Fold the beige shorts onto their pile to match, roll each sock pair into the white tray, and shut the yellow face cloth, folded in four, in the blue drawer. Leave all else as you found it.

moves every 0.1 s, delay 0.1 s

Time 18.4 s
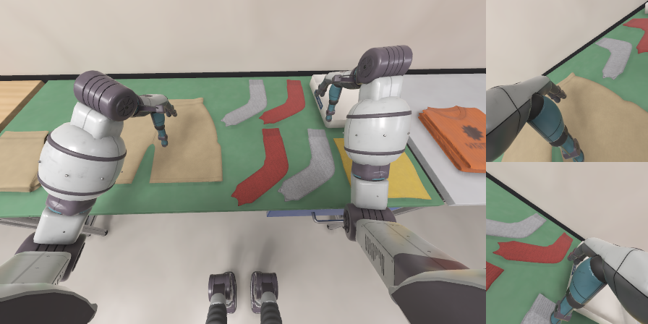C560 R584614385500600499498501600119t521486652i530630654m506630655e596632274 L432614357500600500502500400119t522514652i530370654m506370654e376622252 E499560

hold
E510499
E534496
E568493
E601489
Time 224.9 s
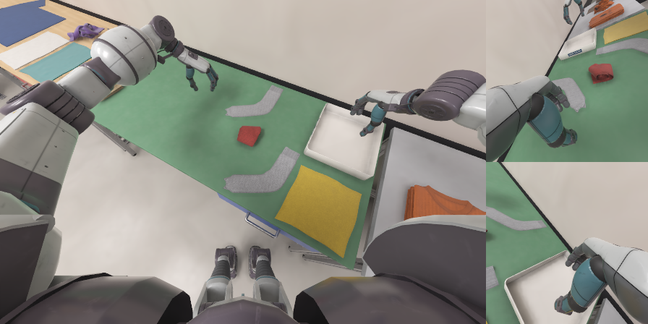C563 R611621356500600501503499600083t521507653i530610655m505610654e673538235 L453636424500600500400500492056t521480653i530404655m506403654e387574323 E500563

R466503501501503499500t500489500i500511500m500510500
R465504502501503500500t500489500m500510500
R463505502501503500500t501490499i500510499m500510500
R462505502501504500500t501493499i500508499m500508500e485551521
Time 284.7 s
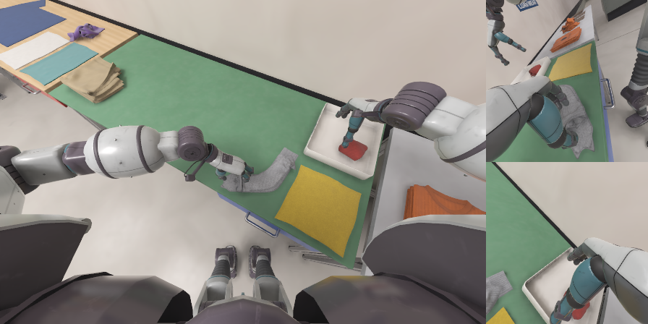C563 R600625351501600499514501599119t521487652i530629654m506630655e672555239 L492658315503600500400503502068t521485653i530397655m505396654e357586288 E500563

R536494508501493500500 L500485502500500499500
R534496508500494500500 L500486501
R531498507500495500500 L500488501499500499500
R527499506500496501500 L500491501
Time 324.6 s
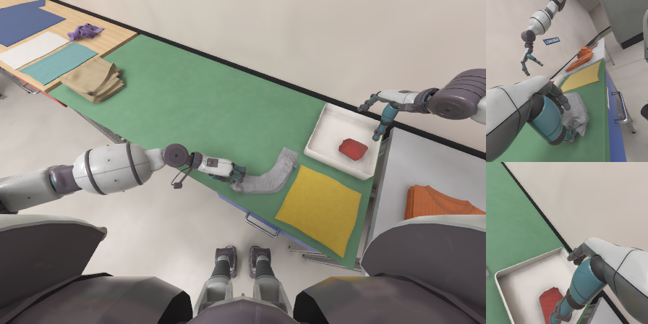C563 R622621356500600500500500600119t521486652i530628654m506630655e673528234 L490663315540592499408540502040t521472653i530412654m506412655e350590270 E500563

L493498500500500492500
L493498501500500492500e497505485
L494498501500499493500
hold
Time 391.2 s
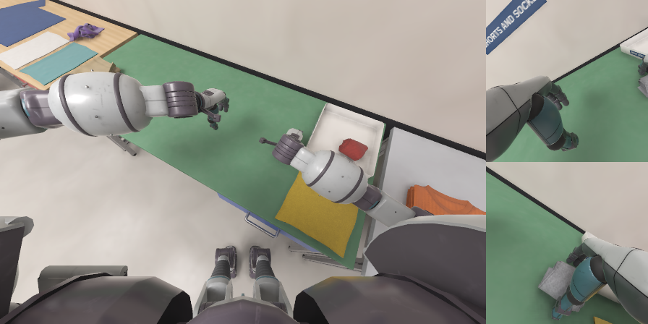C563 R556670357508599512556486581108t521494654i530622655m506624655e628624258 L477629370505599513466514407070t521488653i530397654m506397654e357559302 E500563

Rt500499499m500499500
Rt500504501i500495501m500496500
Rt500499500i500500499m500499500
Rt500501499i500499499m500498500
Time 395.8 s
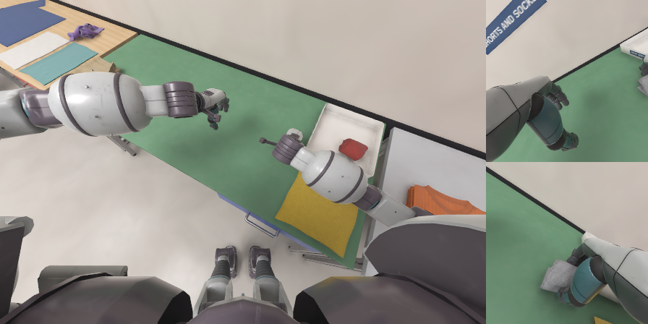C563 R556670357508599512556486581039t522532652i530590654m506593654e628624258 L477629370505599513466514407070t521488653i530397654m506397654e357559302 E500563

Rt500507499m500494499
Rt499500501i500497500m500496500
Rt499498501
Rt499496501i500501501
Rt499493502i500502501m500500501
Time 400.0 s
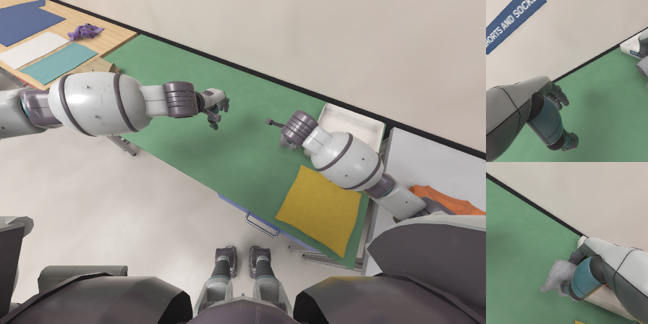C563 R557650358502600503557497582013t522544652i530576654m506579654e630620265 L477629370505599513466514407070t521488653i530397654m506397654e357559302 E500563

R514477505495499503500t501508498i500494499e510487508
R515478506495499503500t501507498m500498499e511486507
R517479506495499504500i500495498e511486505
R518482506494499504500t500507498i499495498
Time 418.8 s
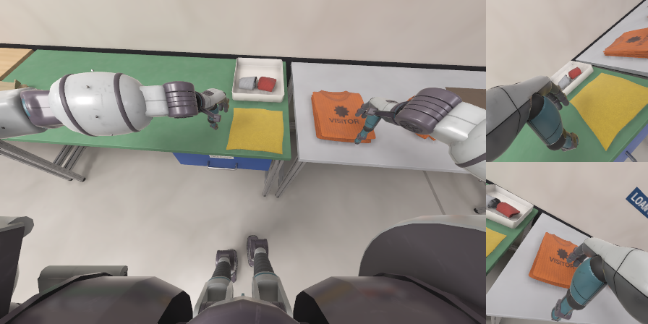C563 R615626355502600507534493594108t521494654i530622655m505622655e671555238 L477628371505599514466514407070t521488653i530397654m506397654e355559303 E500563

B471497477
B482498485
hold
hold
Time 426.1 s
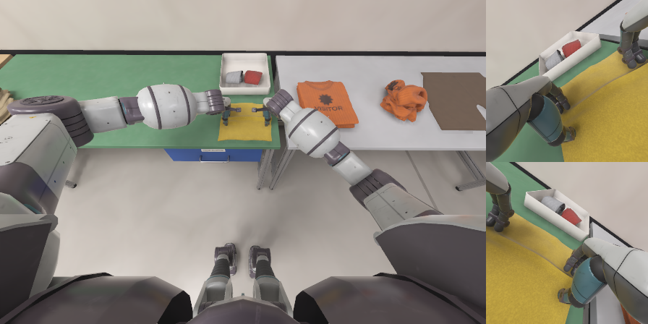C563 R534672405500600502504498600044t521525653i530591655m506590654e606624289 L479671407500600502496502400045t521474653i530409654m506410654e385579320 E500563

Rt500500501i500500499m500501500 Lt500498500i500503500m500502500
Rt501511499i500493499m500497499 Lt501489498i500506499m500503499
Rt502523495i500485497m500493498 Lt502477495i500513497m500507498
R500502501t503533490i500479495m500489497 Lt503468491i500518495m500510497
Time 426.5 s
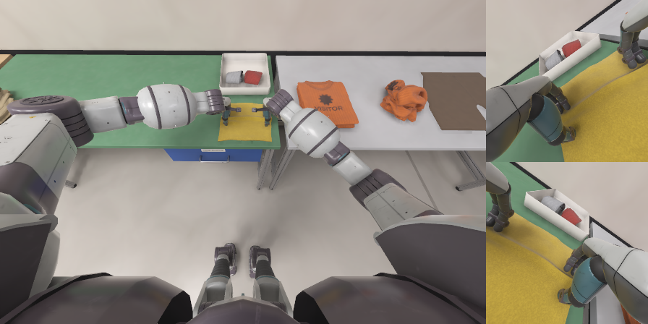C563 R534672405500600502504498600038t522529653i530587654m506589654e606624289 L479671407500600502496502400038t522470652i530413654m506412654e385579320 E500563

Rt502528491i500482496m500490498 Lt503473492i500516496m500510498
Rt501515496m500492499 Lt501484495i500511498m500507499
Rt501511497i499490498m501494500 Lt501488496i499510498m500506499
Rt500509498i499491498m501494500 Lt501490497i499510498m500505500
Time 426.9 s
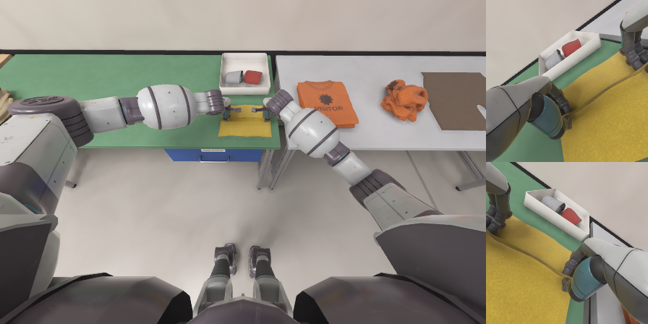C563 R533672405500600502504498600005t524551648i530574652m506578652e606624288 L479672407500600502496502400005t523448648i530424652m506422652e385579320 E500563

Ri500490497m500494499 L500502500t501489497i500511498m500505500
R500502500t500506499i500492498m500495499 Lt501491498i500510498
Rt500508498i500490498m500495499 Lt501487496i500513497m500506499
Lt500489496i499511496m500505499
Rt501517493i500484494m500492497 Lt501482493i499516494m501507498
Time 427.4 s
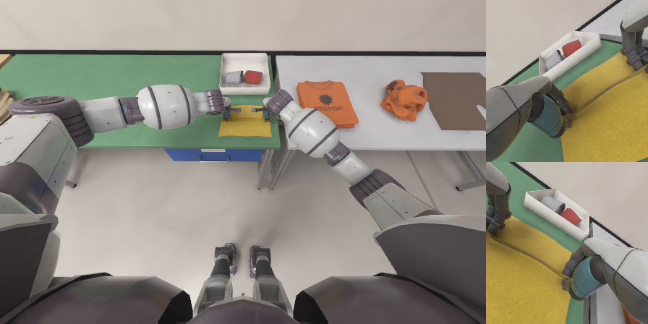C563 R533672405500600502504498600003t524551649i530574653m506575653e606624288 L479671407501600502496502400003t523449650i530425653m506426652e385579320 E500563

Rt501519492i500483493m500492497
R500503500t501521491i499482493m500492497 Lt502479492i500518494m500507498
Ri499482493m501492497 Lt502478491m500507497
Rt501521491i499481493m501491497 Li500519493m500508497
Rt502522491 L499504500t502477490i500520493m501509497
hold
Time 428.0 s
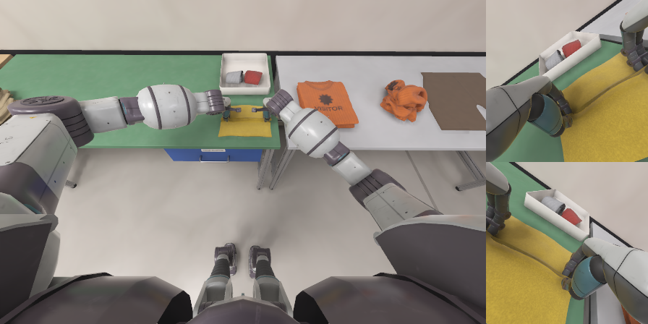C563 R533672405500600502504498600001t523551650i529573654m506572653e606625289 L479671407501600502496502400001t523448650i529425654m506428653e385579320 E500563

Rt502523490i501480492m500491496 Li499521492
Ri501479492 Lt502476489i499521492m500509496
L500504500
hold
Rm500491496 Lt502475489
Rt501524490
Rm501491496
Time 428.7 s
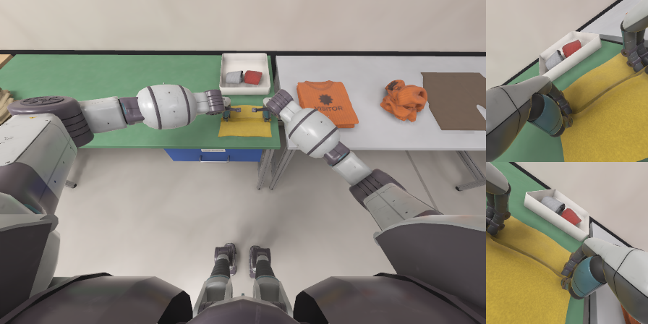C563 R533672405500600502504498600001t524551650i531573654m505572653e606625289 L479671407501600502496502400001t523449650i530426654m506429653e385580320 E500563

Rm501491496 Lm500509496
R500502501i498478491m501490496 L500502500
R500497501t501524489 L500498500
R500493501 L500493500
R501488501 L499488500
R500485500t502525489 L500485500i499521492
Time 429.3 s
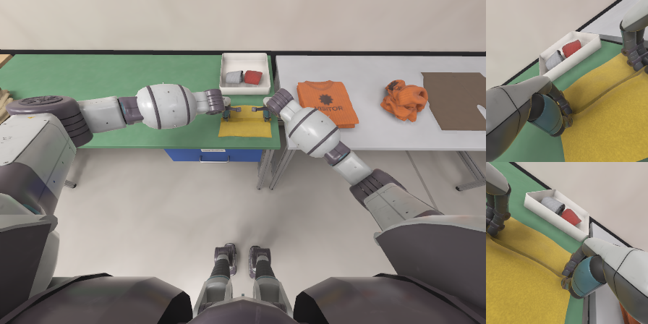C563 R533671404500600502504498600000t524551651i529574654m506571653e606624288 L479670406500600502496502400000t523449651i530426654m506429653e385579319 E500563

R500484499 L500485499e498489502
R500485499 L499486499t502474489m501509496
R501484501i500477491 L499484501i499521491
R501485500500500500500m500490496 L500485500500500501500i499522491m500510496
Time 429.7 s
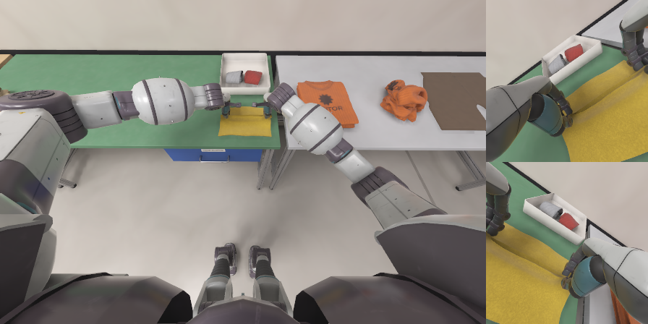C563 R533664405500600502504498600000t523551651i529574654m506571654e607623290 L479663407500600502496502400000t523449651i530427655m506429653e383575320 E500563

R500484500501500500500 L500484500501500500500t502474488
R500483501502500500500 L500483501502500500500
R500483501502500500500t502526488i500477490 L499483501502500500500t503473488
R500483502502500500500 L500483502e497491502
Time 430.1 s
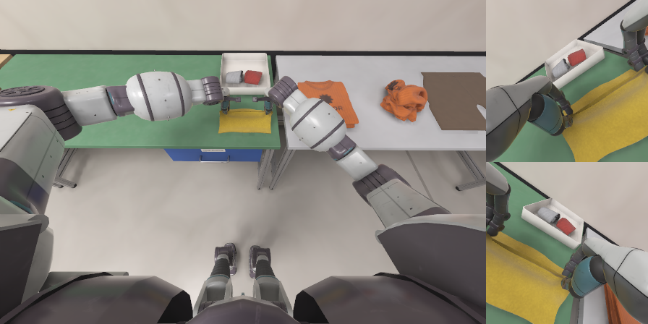C563 R533657405500600504504496600000t523551651i529573655m505570654e608621291 L479656407500600504496504400000t523449651i531428654m505430654e381573320 E500563

R501484503e504494506 L500483503502500500500e497490502
R501485503502500499500 L500484504i498522491m501510495
R500485504 L500486503502500500500
R499487503502500500500m501490495 L499487504502500500500
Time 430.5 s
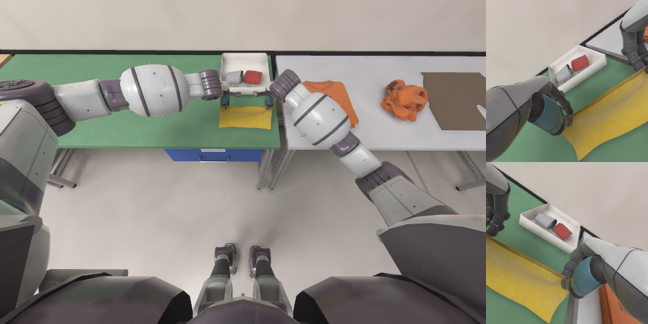C563 R534650406500600507504493600000t523551651i529573655m505570654e609619293 L479649408501600506496506400000t523448651i532428654m505430654e380569320 E500563

R500489503502500500500 L499489503503500500500
R501492503503500500500 L499491504503500500500t503472487m501511495
R501493504504500500500 L500493504504500500500
R500493504505500500500 L500494504505500500500
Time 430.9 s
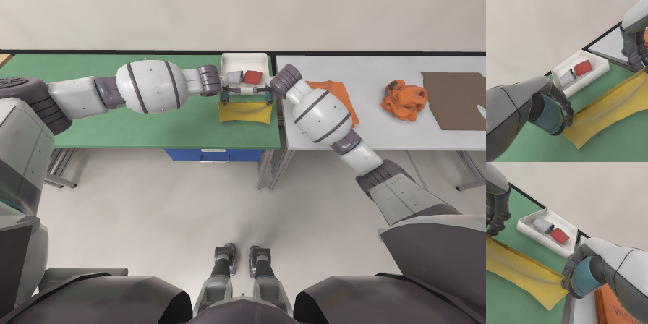C563 R533645408500600510504490599000t524551651i529573655m505570654e609618294 L479644410501599510496510401000t523449651i533429654m505430654e379568320 E500563

R500493505505500500500 L500495504505500500500
R500495505505500500500 L500495504504500500500
R501496505505500499500 L500495505504500500500
R501497504504500499500 L500497505504500500500
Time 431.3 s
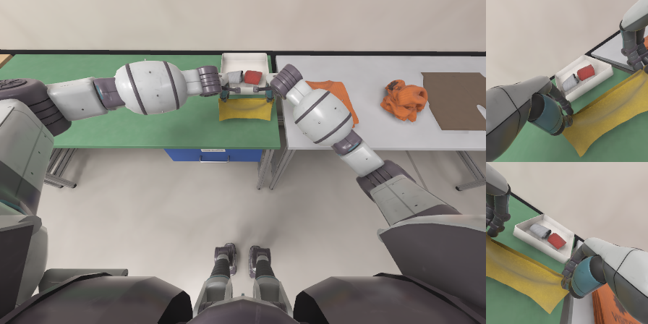C563 R533642410500599517504483599000t524551651i529573655m505570654e610619293 L479641412501599517496517401000t523448651i533429654m505430654e379568320 E500563

R500498505504500500500 L500498505504500500500e500499500
R500499505504500500500 L500499505504500500500
R500499504503500500500 L500499504503500500500
R500500502502500500500 L500500502502500500500
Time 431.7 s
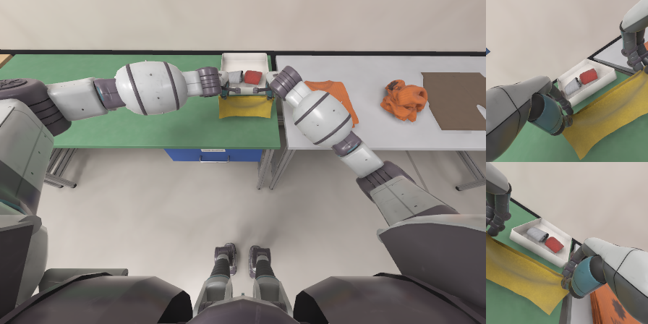C563 R533641413501598522503478597000t524551651i529573655m505570654e610619293 L479640415501597522496522403000t523448651i533429654m505430654e379568320 E500563

R500500501
hold
hold
L499501500
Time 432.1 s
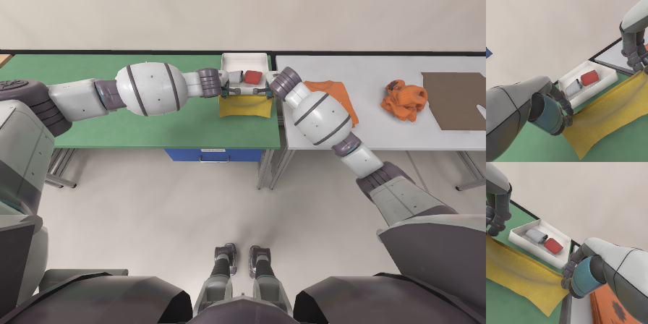C563 R533641413501597524503476597000t524551651i529573655m505570654e610619292 L479640415501597524496524403000t523448651i533429654m505430654e379569320 E500563

R501500500
hold
L500500500
R500500500
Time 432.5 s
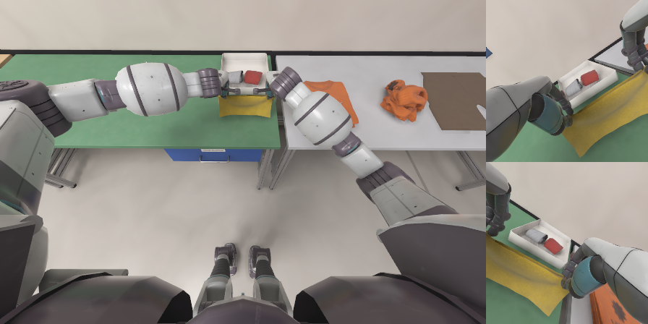C563 R533641413501597524503476597000t524551651i529573655m505570654e610619292 L479640415501597524496524403000t523448651i533429654m505430654e379569319 E500563

hold
hold
hold
hold
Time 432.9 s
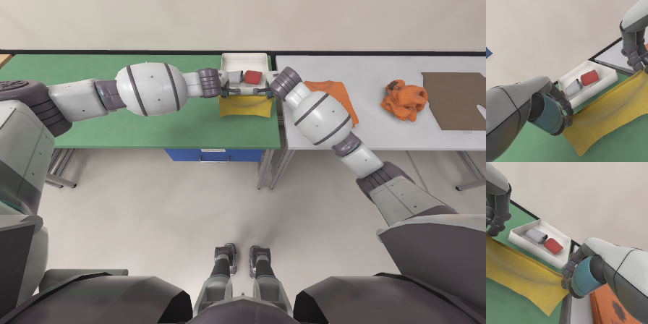C563 R533641413501597524503476597000t524551651i529573655m505570654e610619292 L479640415501597524496524403000t523448651i533429654m505430654e379569319 E500563

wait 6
R500500496498500500500 L500500496498500500500
R500500492495500500500 L500500492495500500500
R501499491494500500500 L499499490493500500500
R501499490493500500500 L499499490492500501500
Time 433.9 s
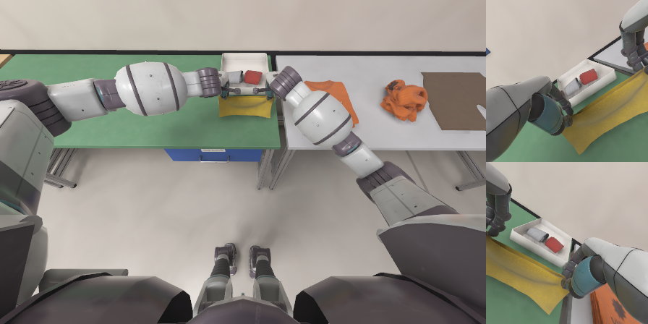C563 R533641412501598521503479598000t524551651i529573655m505570654e610619292 L479640414501598521496521402000t523448651i533429654m505430654e378568319 E500563

R500500489492500500500 L499500490492499501500
R500500489491500500500 L500500489491500501500
R500500489490501500500e501494507 L500500488491500500500
R500500488490500500500 L500499488490500500500e500490504
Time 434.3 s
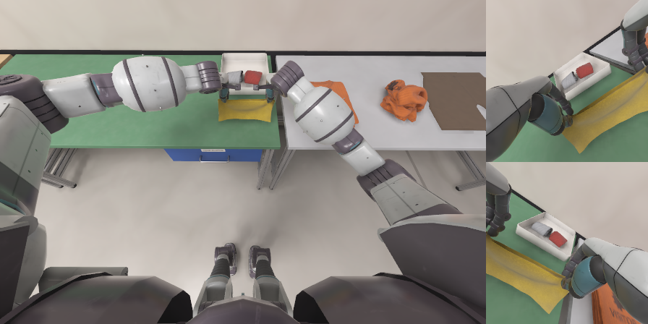C563 R533641407500599510503490599000t524551651i529573655m505570654e610618294 L479640409500600510496510401000t523449651i533429654m505430654e378566320 E500563

R500500487490500500500 L499499487490500501500
R501500487489500500500 L500499487489500501500
R501499487489500500500 L500500487489500501500
R500499487488500500500 L500499488488500500500
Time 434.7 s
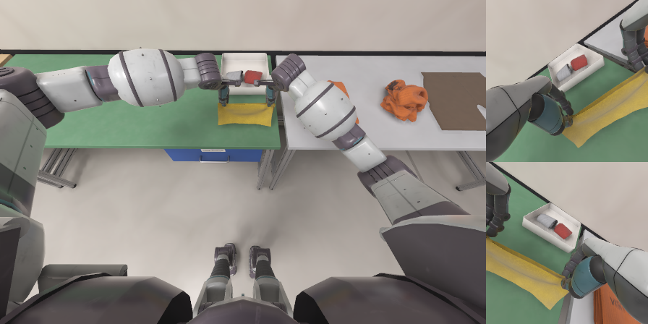C563 R533640401500600496504504600000t524551651i529573655m505569654e610616296 L479640402500600496496496400000t523449652i533429654m505431654e378563321 E500563

R500501487488500500500i500477491 L499500487488500501500
R500500487489500500500 L499500487489500501500
R501502485490500500500 L500501485490500501500
R501502484491500500500t501528488 L500502484491500500500t503471487e501496501
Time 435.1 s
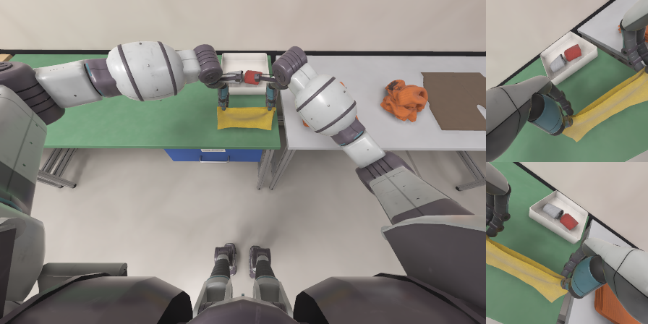C563 R533640395499598480504520598000t524550651i531572655m505569653e608615299 L479640396499598480497480402000t523449652i533430654m505431654e380561322 E500563

R500503483491500500500m501491496 L500503483491500500500
R500504483491500500500i497478491 L499504483492500500500i497521491
R500507484491500500500i497477490m501491496 L499506484491500501500
R500507487491500500500m501491496 L499507487491500501500
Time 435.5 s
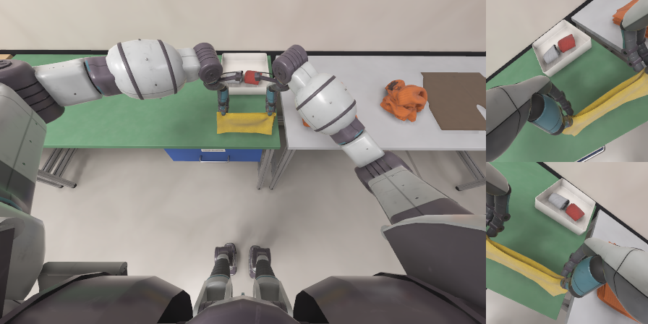C563 R533642387499595468504532595000t524551652i531572655m506568653e608615299 L479641389499595468497468405000t523449652i533430654m505431654e380561323 E500563

R500506493492500500500t502528487i500476490 L500506493492500500500
R500507497492500500500m500491496 L499508497492500500500m501510495
R500508500493500500500 L499509501493500501500
R500509504495500500500t502529487 L500509504495500501500
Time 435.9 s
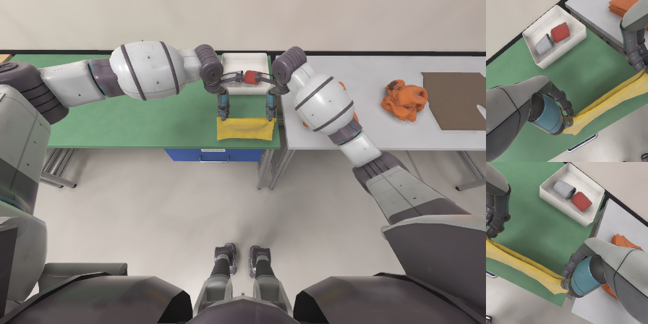C563 R533645383498590457504543590000t524550652i530572655m506568654e606616300 L479644385499590457497457410000t523450652i534431654m505432654e381562324 E500563

R501511506496500500500 L500510506496500500500t503470486
R501512507497500500500i499476490 L499511508497500500500
R500510508497500500500m501491496 L500511508497500500500
R500509510497500500500 L500509509497500500500e510501506
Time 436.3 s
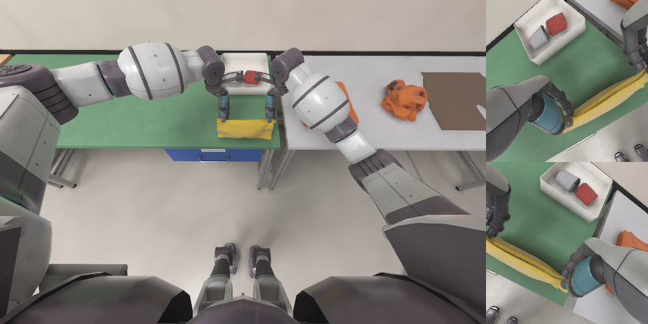C563 R533649385498587451503549587000t524550652i531572655m505567654e603616301 L478648386498587451497451413000t523450652i534431654m505432654e385564325 E500563

R500508512496500500500 L500508512496500500500
R501508514496500500500t502530486m501491495 L500507514496500500500
R501507515497500500500 L500508515496500501500
R500507516497500500500 L500507516497500501500
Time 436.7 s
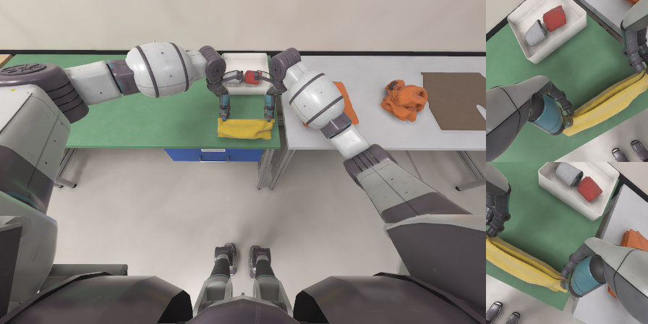C563 R533652389498584446503554584000t524550652i532571655m506567654e599614305 L479651391499584446497446416000t523450652i534431654m505432654e390566328 E500563

R500506516497500500500 L500507516497500500500
R500507514497500500500 L499507514497500500500
R500504509 L499505508
L500501503
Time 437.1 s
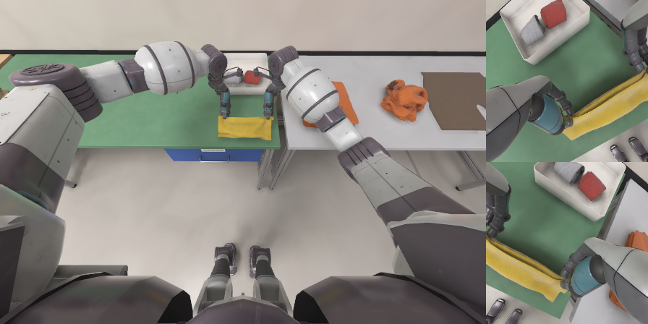C563 R533655395498581442503558581000t524550652i532571655m506567653e594612310 L479654397498581442497442419000t523450652i534431654m505432654e396568331 E500563

hold
hold
hold
hold
